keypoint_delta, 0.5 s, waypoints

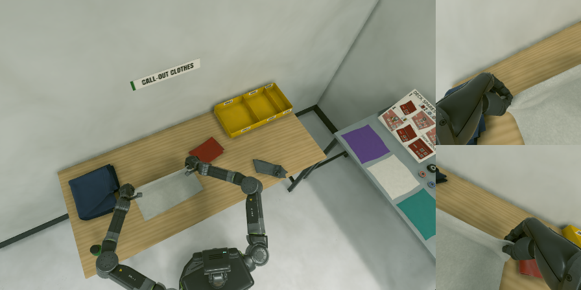R -132 1626 694, -28 96 -1, -46 -13 88, 0, tips 14 41 125, 22 52 126, 3 49 126, -13 47 121, -27 49 109. L -452 1622 528, 18 96 23, 46 12 -88, 0, tips 14 -52 119, 17 -58 125, 4 -60 125, -12 -53 122, -27 -56 109. Base. Camera 1736, 3 88 47, 100 -4 0

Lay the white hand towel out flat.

R537518430495499510495497509t506541476i496475487m503487492r500500500l500500500 L537518428497499510497497510t506477486i503522490m501511495r500500500 B500500500
